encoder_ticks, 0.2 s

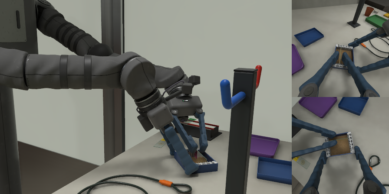R joints 63 18 -63 55 80 -69 15, 765 -106 22, 41 28 -87, 57 -83 0, 97. L joints 58 -5 -27 28 80 -53 -46, 795 -60 40, 46 -68 -57, -83 -56 0, 11. Camera 917 -757 317, -35 91 -21, 93 36 1
2762,2247,1328,2668,2953,1267,2221,97,2708,1989,1740,2364,2956,1441,1526,11

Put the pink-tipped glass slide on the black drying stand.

2761,2248,1327,2669,2952,1268,2221,92,2713,1983,1746,2339,2962,1450,1501,11
